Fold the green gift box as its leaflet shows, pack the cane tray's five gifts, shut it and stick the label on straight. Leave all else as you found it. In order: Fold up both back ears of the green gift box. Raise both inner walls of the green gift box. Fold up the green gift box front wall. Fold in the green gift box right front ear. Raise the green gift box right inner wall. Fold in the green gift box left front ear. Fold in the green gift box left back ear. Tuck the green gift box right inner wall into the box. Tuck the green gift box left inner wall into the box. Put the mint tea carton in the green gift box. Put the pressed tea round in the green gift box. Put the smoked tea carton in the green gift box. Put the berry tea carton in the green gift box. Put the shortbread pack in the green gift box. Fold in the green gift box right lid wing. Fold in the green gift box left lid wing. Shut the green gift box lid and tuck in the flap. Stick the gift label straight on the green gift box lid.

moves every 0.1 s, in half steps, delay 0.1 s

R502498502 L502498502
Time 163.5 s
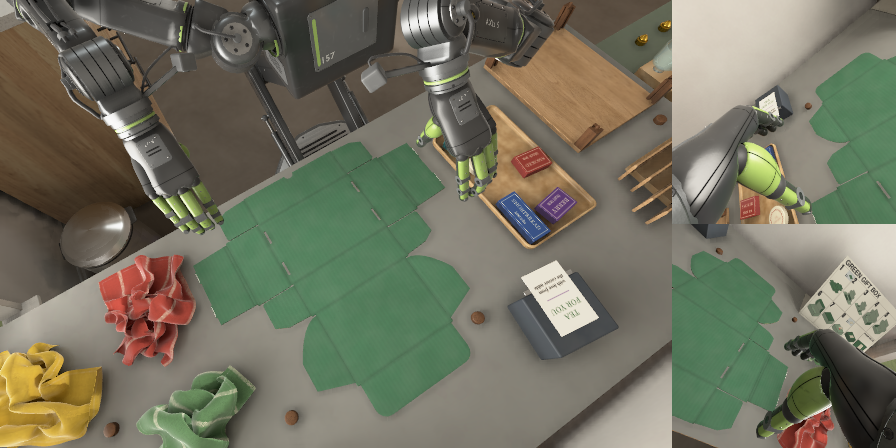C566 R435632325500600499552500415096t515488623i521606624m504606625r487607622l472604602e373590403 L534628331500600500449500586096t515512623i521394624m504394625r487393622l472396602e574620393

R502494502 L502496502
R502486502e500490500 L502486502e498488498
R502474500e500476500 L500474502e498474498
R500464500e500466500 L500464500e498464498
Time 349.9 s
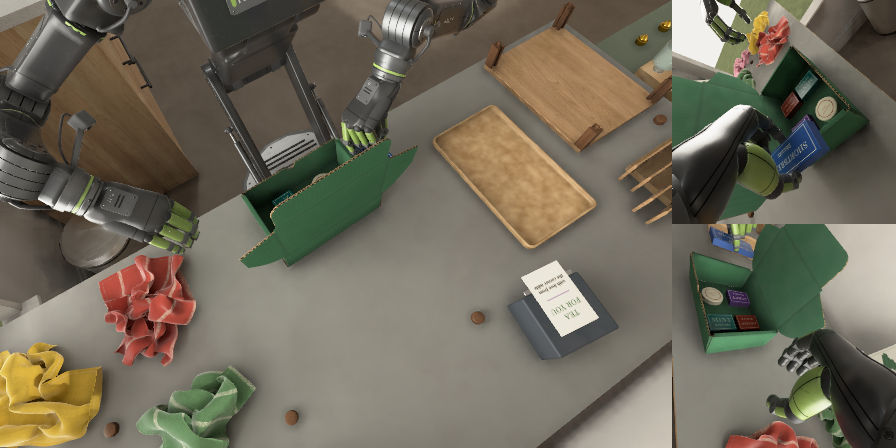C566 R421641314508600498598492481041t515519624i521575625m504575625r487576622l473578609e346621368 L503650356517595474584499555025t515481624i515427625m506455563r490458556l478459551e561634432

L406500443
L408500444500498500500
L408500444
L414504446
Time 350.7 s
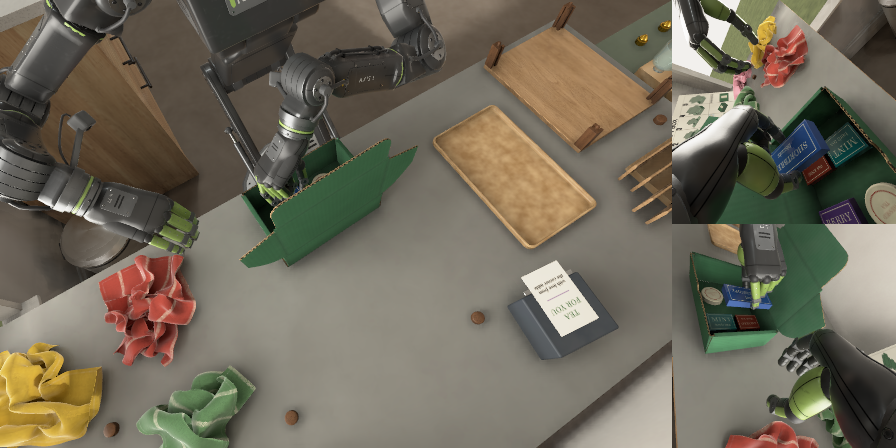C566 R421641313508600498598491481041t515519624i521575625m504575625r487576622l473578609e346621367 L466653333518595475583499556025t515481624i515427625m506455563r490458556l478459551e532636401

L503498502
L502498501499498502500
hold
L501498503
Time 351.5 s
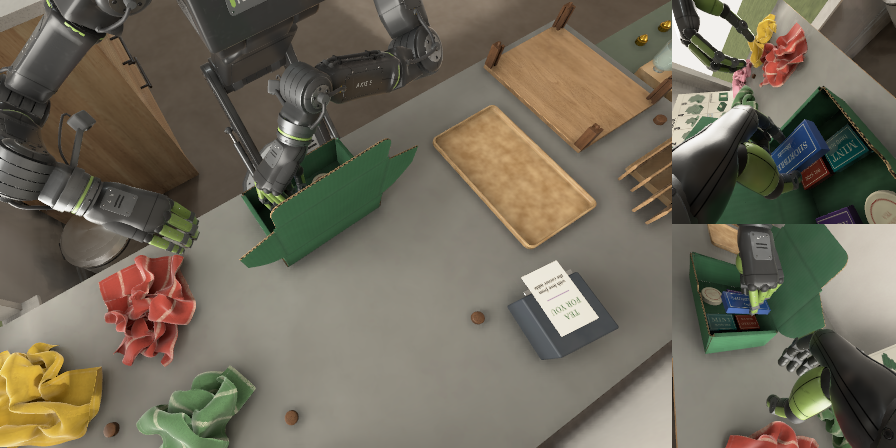C566 R421641314508600498598491481041t515519624i521575625m504575625r487576622l473578609e346621368 L466658333517595475582500557025t515481624i515427625m506455563r490458556l478459551e532638403

L502562504
L501548503
L499524502
L501508503
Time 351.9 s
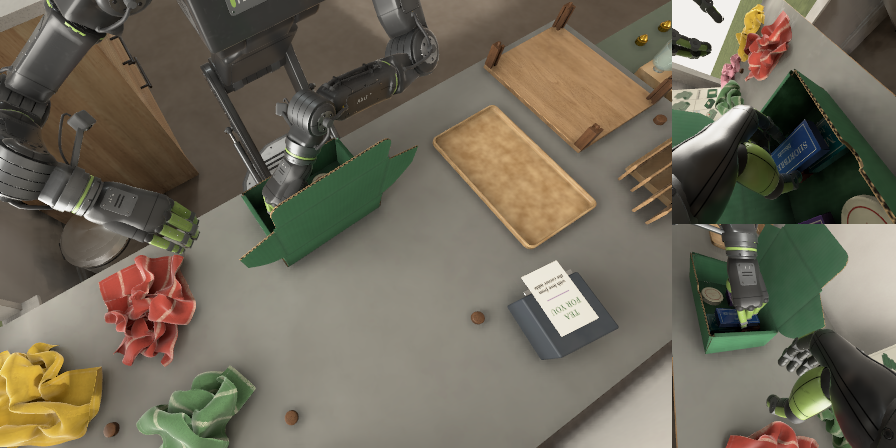C566 R421641314508600498598491481041t515519624i521575625m504575625r487576622l473578609e346621368 L466672333517595475582500557025t515481624i515427625m506455563r490458556l478459551e531643409

L501500503
hold
Lt500481496i502518496r500499499l500499499
Lt500491499i501509499r500499500l500499500
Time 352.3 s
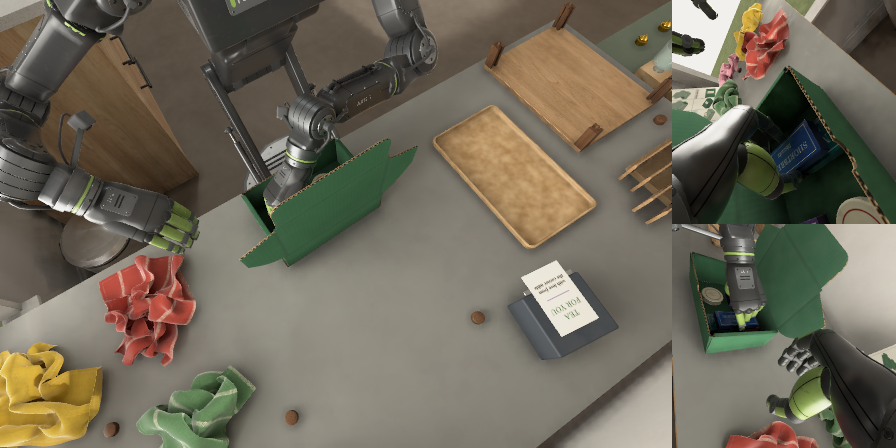C566 R421641314508600498598491481041t515519624i521575625m504575625r487576622l473578609e346621368 L466673333517595475582500557025t515481624i515427625m506455563r490458556l478459551e531643409

Lt500501500i500499500r500501500l500501500
Lt500503500i500498500r500501500l500501501
Lt500504500i500496500
Lt500506500i500493500m500501503r500501502l501500502
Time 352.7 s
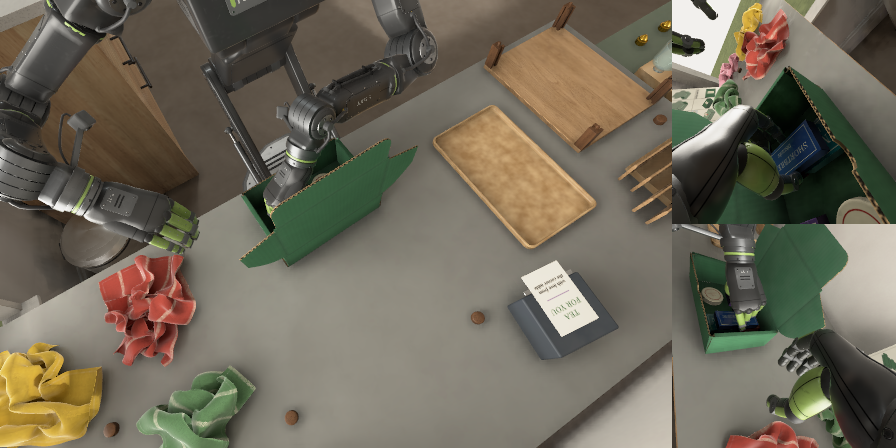C566 R421641314508600498598491481041t515519624i521575625m504575625r487576622l473578609e346621368 L466673333517595475582500557029t515483624i515424625m506455563r490459556l478459551e531643409

Lm500501507r500501506l500500502
Lt500503500m500502507l501501505
Li500499500m500500506
Lm500500505r500500502l500500503
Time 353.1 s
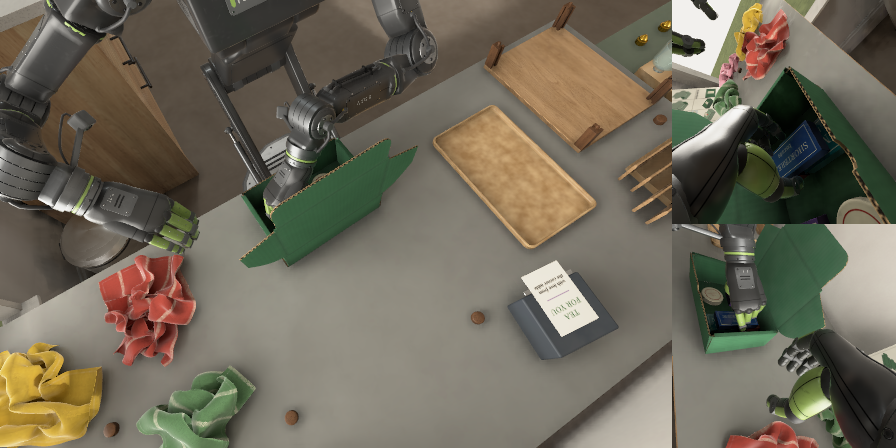C566 R421641314508600498598491481041t515519624i521575625m504575625r487576622l473578609e346621368 L466673333517595475582500557036t515488624i515418625m506457570r490460562l478460555e531643409

Lr500500502l500500502
L502470501502490501500r500500502
Rt500501500i500499500m500498500r500499500l500499500 L502428501502472504500t500499500i500501500r500500503l501501503
R517498503508510498500t500505500i500496500m500495500r500495500l500495500 L512404503503460507500t500497500i500503500l501501502
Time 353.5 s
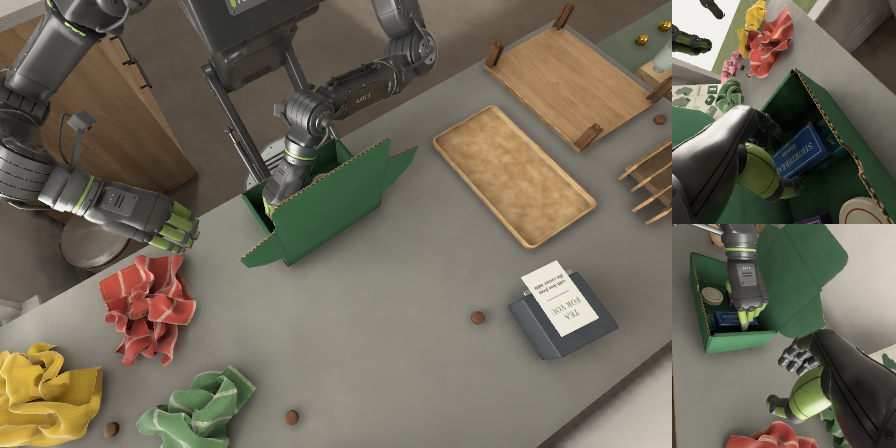C566 R421641314508600498598491481041t515519624i521575625m504575625r487576622l473578609e346621368 L466669333518596476579500561036t515489624i515418625m506457574r490460564l478460558e531643409

R542498505521528497500 L533406511505452508500t501490499i501509499m500500499r500500499l501500500
R559496504528538497500t500501500i499500500m500499500r500496500 L561428520506452509500t500496500i500504500m500499500r500500501l501500500
R565496506530540493500t501510498i500495499m500497499 L584450527506454509500t501489499i501511499m500500498r500500498l500500498
R564498507530542493500t500501500i500499500m500499500 L597466533505456508500t500502500i500498500m500500501r500500501l500500501e543496525
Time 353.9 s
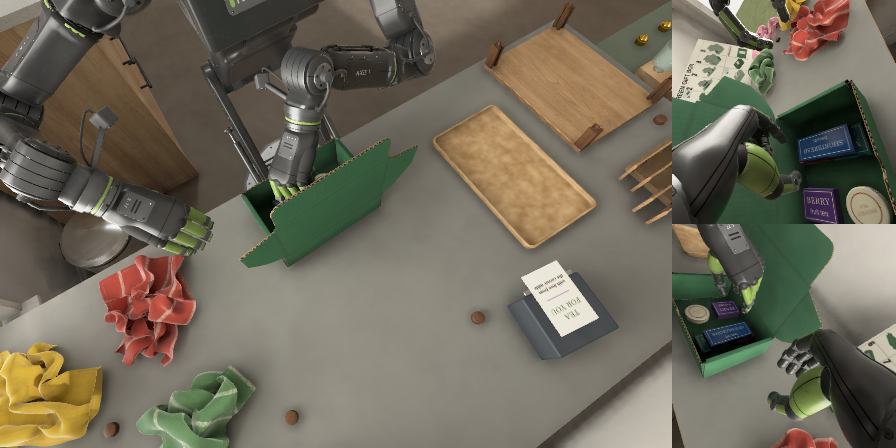C566 R430641315512599512592494460034t515523624i521572625m504571625r487571622l473573609e347619363 L475652336518597486554502584027t515482624i515424625m506456573r490460565l479461559e530641406

R562498506532542494500t501509498i500495499m500496499 L599468534505458508500e572474522
R544498504522530495500t500497501i500501501m501500500 L597468533505458508500l500500501e575466519
R519498503509514496500t499497501m500501500 L598468531506458506500
R504498505 L571476526504468505500
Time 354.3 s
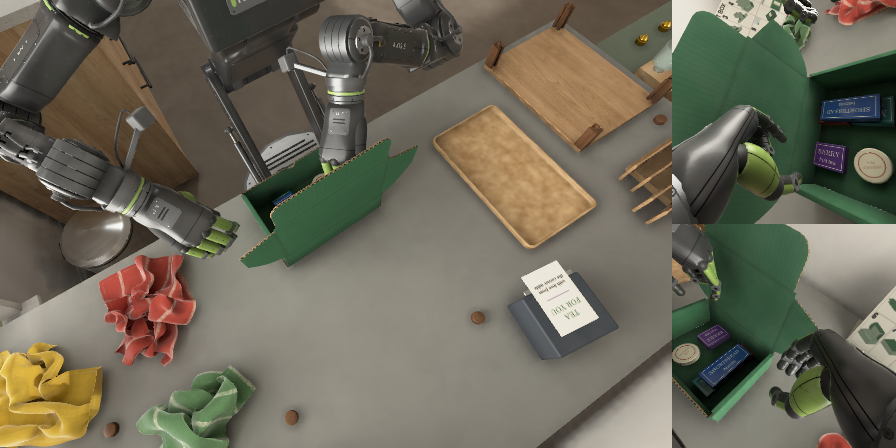C566 R442641316521594527579500438026t516528623i521569625m504569625r487571622l473573609e350616356 L496645343515599495525501597029t515483624i515423625m506457574r490460566l479461560e543638411

L531488515
Rt500499500
hold
hold
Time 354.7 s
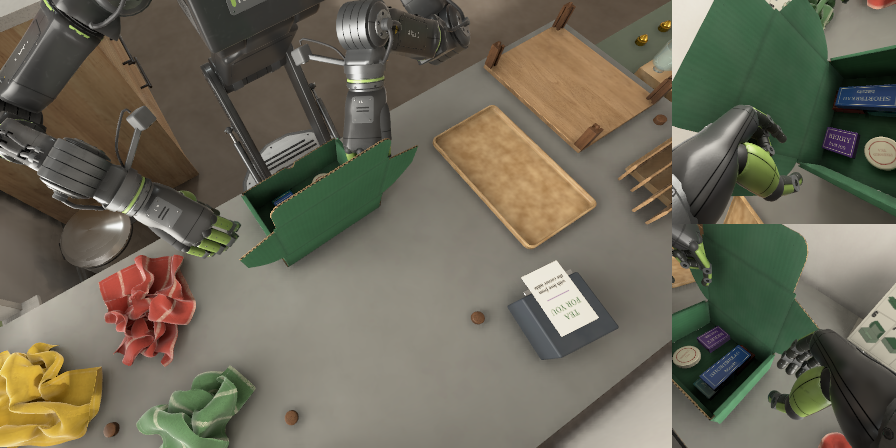C566 R442640316522594527578500438031t515524624i521570626m504570625r487571622l473573609e350616356 L503643345514599497515501599029t515484624i515423625m506457574r490460566l479461560e547637414

B497497501
B489488502
B480476504
B471465505
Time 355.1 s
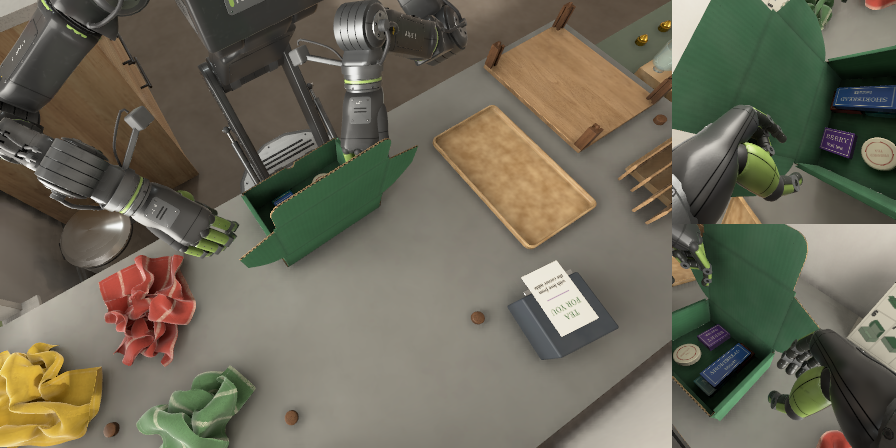C566 R440640316521594527579500438031t515524624i521570626m504570625r487571622l473573609e348616356 L500643346513599498514500599029t515484624i515423625m506457574r490460566l479461560e544637415

L487496501501500498500 B465459506
B463457507
R500498500 B466460507
B472466506
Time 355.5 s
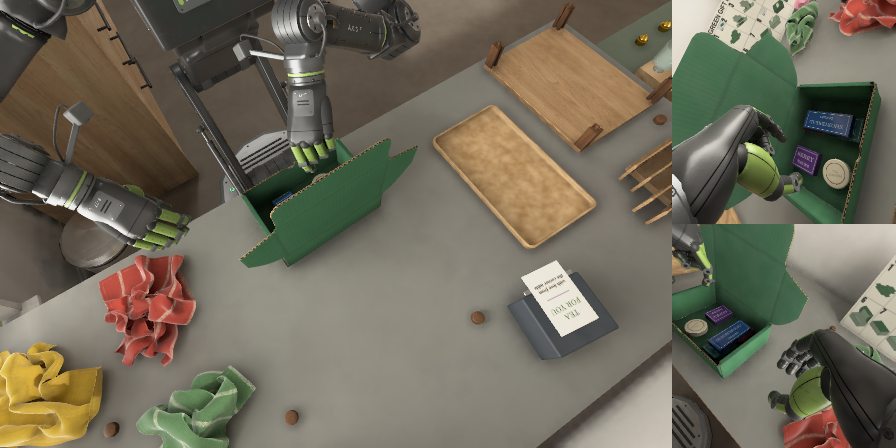C566 R414640320521594527580499440031t515524624i521570626m504570625r487571622l473573609e322617358 L474643351515599498512500599029t515484624i515423625m506457574r490460566l479461560e518637420

B480476504
B490488502
hold
hold
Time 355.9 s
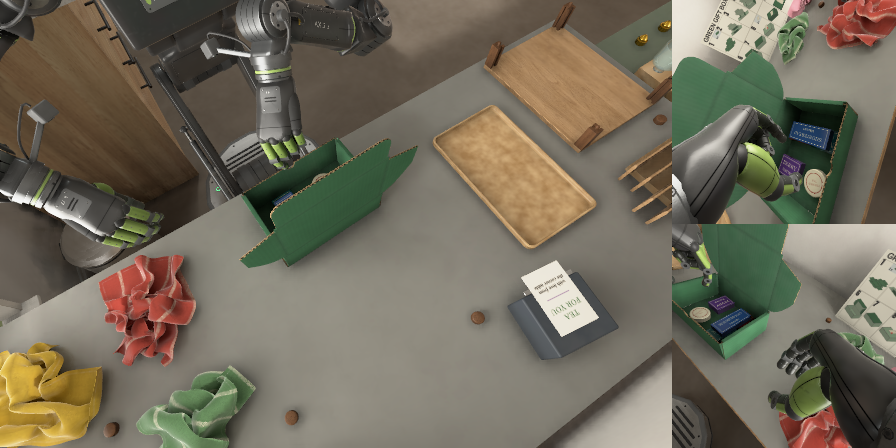C566 R407640321521594527580499441031t515524624i521570626m504570625r487571622l473573609e315616357 L466643352514599498512500599029t515484624i515423625m506457574r490460566l479461560e510637423

hold
hold
hold
hold
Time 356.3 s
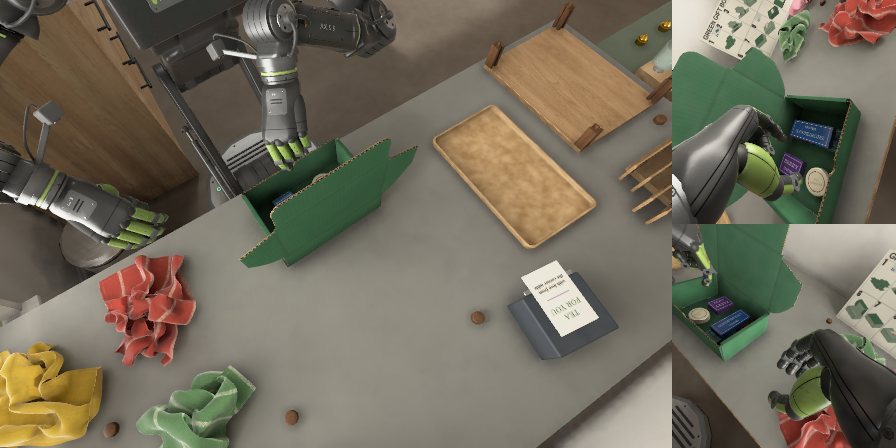C566 R408640321521594527580500441031t515524624i521570626m504570625r487571622l473573609e315616357 L468643352514599499512500599029t515484624i515423625m506457574r490460566l479461560e510637422

hold
hold
hold
hold
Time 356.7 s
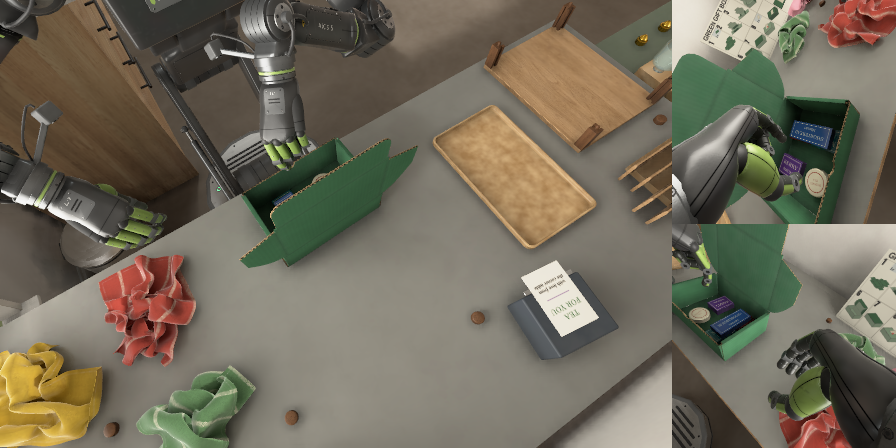C566 R408640321521594528580500441031t515524624i521570626m504570625r487571622l473573609e315616357 L468643352514599499512500599029t515484624i515423625m506457574r490460566l479461560e510637422

Lt500502501i500497501m500500502
Lt499509502i502489502m499499515
Lt500517502i504483502m498482538
Lt500519500i506478499m499451547
Lt500519497i506485498m501442533
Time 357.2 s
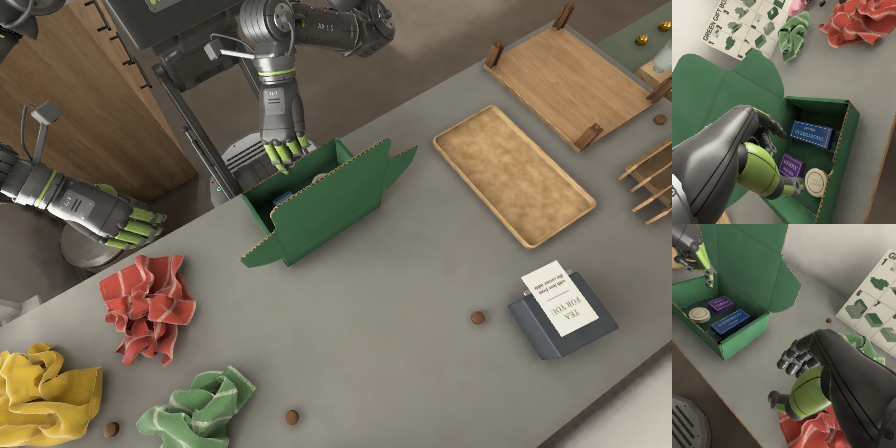C566 R408640321521594528580500441031t515524624i521570626m504570625r487571622l473573609e315616357 L468643352514599499512500599053t515497626i518408627m505450603r490460566l479461560e510637422

Li505490497m502462513
Lm501480500
Lm500491499
hold
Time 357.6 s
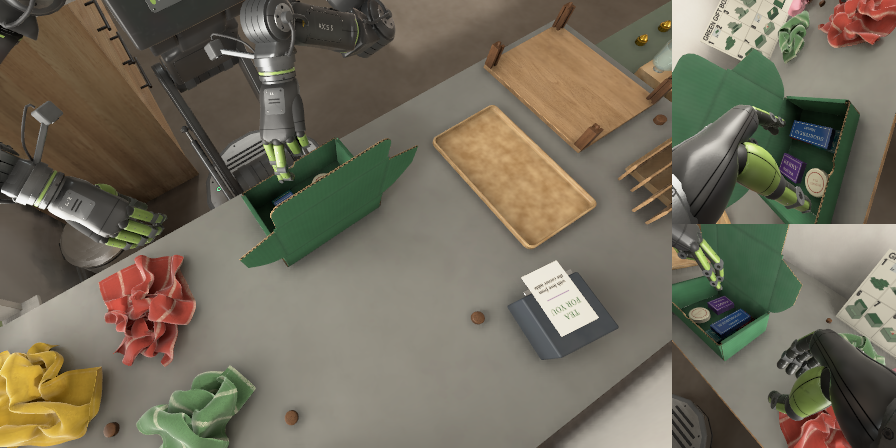C566 R408640321521594527580500441031t515524624i521570626m504570625r487571622l473573609e315616357 L468643352514599499512500599096t515511623i524398625m506400626r490460566l479461560e510637422

Lm500497500
hold
Rt500494501i501507501m500503501r500498499
Rt500483502i501519502m501514502r501484490l502491498
Rt500471501i502526501m502526502r502472472l506473485
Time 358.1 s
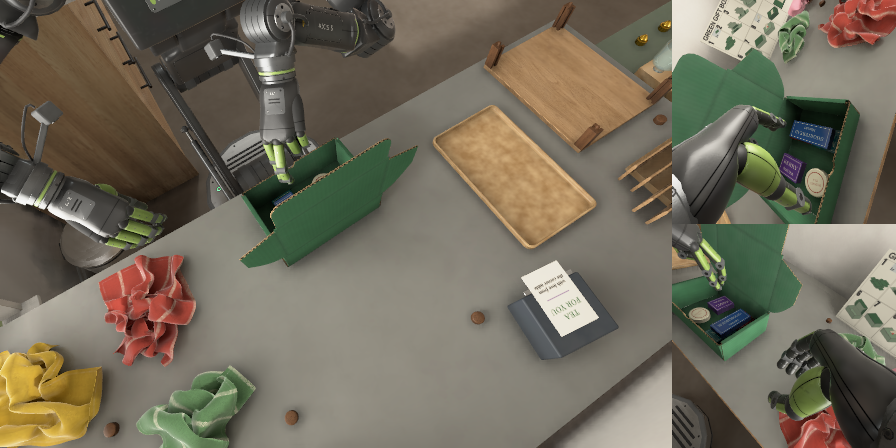C566 R408640321521594528580500441033t515523624i521572626m504571625r487570621l473573609e315616357 L468643352514599499512500599096t515512623i524398626m506393625r490460566l479461560e510637422

Rt500471497i502524498m502530499r503473453l507467466
Rt500480496i502517496m502523498r502486459l503478459
Rm501512498r501498475l501492469
Rl500500484
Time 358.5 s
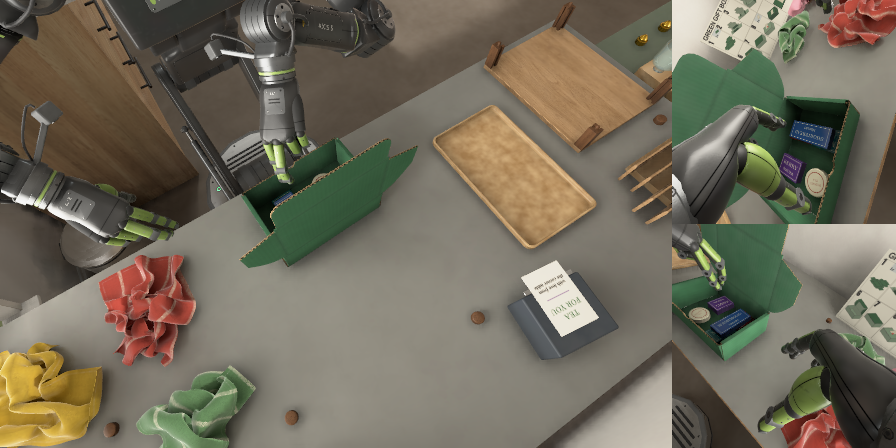C566 R408640321521594527580500441096t515489623i523600626m506604626r490539572l479538571e315616358 L468643352514599499512500599096t515512623i524398626m506393625r490460566l479461560e510637422

Rt500499500r500501496
R511498495504502498500t500511501i500495499m500492500r500500498l500501496 L505504496500492500500t500488501i500506500m500509500
R543502469513508487500t500517502i500491500m500488500 L517520478500470500500t500484501i500509500m500512500
R573504446523516480500m500488500 L527536460500448500500t500486501m500512500e487496479
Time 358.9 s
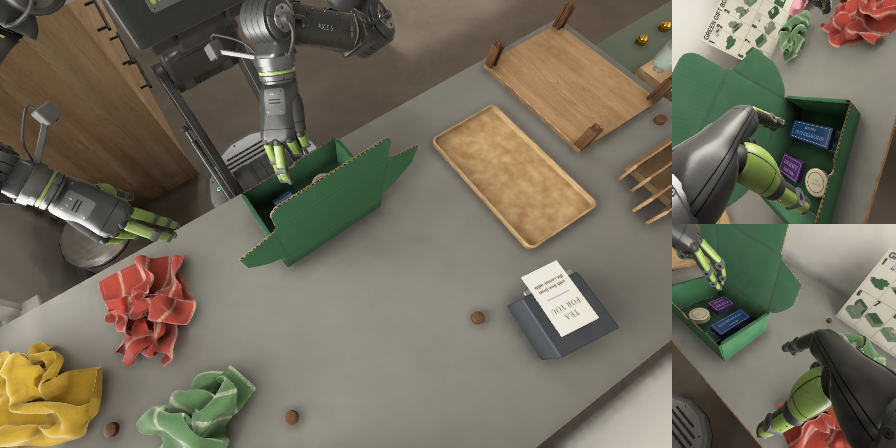C566 R409640320521593528580500440096t515490624i524601626m506605625r490540566l479539561e315617357 L468644351514599499509500600096t515509624i524399626m506395625r490460566l479461560e509637422

R585506435529518476500t500511500i500490500m500488500 L531542454500440500500t500488500i500509499m500512500e500478471
R588506434527516475500t500510500i500490500m500488500 L532544456498442499500t500487500i500510500m500512500e495482472
R588506434526516476500t500511500i500490500m500488500 L528554466498448499500i500511500m500512500e479502481
R582508432522514479500t500511500i500490500m500488500 L520568475498460499500t500496500i500505500m500510500
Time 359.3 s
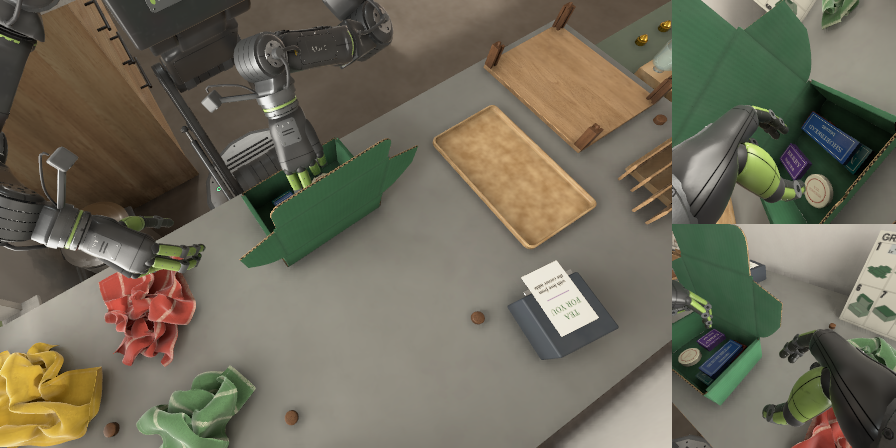C566 R426642307540581542573500432064t515508625i524587626m506588625r490540566l478539559e332626348 L474653342513599505469499595063t515491625i524413625m506412625r490460566l479461560e507634417

R576510428516508484500t500509500i500489500m500488500 L511584488498480499500t500498500i500504500m500505500
R577510426512502486500t500509500i500489500m500489500 L505590496t501500500i500501500m501500500
R581510434511502488500t501505499i500497499m500497499 L502582501t501490499i500506499m500504499r500500499l500500499
R580510453507502490500t500499500i500497500m500499500 L501562503t500499500i500501500m500501500r500500501l501500500
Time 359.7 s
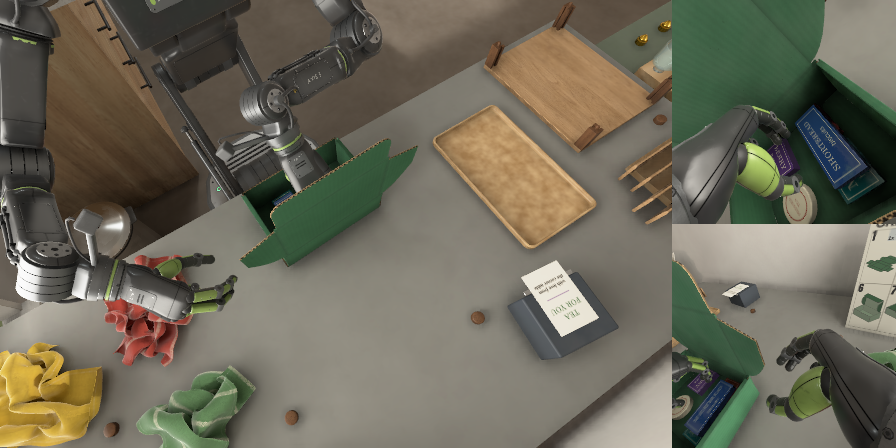C566 R446644290553567552570501428035t515521625i524572626m506572625r490540566l478539559e359631338 L477672338512599507452499588050t515485624i524420626m506420625r490460566l479461560e502641420

R571504492503502495500t500504499i500496499m500497499 L501538503t500488498i500507499m500508499r500500499l500500499
R555500523t501516496i499489498m500491498r500500498l501500498 L499524504t499504500i500500501m500499500r500500501l500500501
R529498522t500502500i500499500m500499500r499500500l501500500 L499518504
Rm500502501r500500501 L498522506m500497501
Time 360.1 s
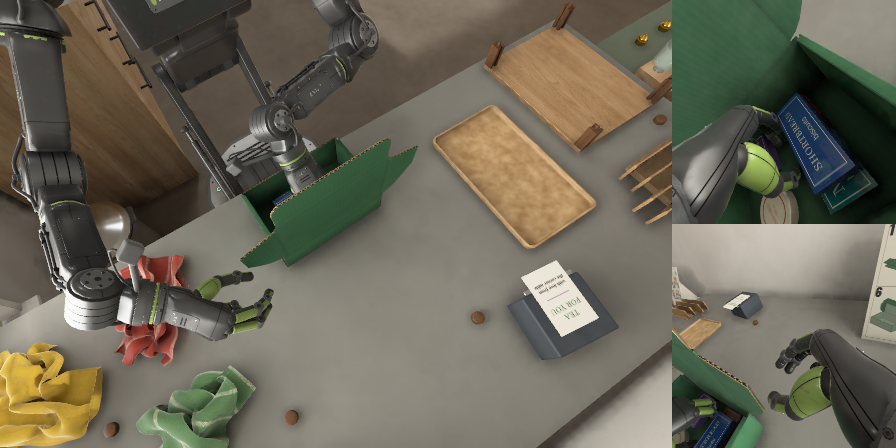C566 R459645289555564553569501428020t515531623i523565624m506567624r490540565l479539558e368632337 L477679337513599506452501588040t515479624i523424625m506424625r490460566l479461559e501642422

R502498501r500500501l500500501 Li501498500
Li502497500
Lt501502501
Lt501502501i502496501
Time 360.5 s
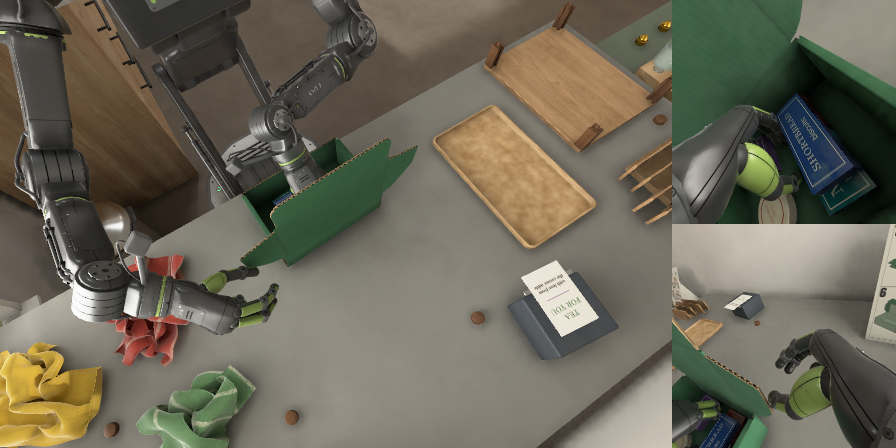C566 R459645289555564553569500428031t515524624i524570625m506570625r490540566l479539559e368632337 L477680337513599505452502588044t514483624i522425625m506422625r490460566l478461560e501642422

R497498508t500497500i500503500m500503500 Lt501502501i502495501
R486496524 Li503495501
R476494539t500492500i500508500m500507500 Lt501503501i503494501
R476492549t500490500i500507500m500507500
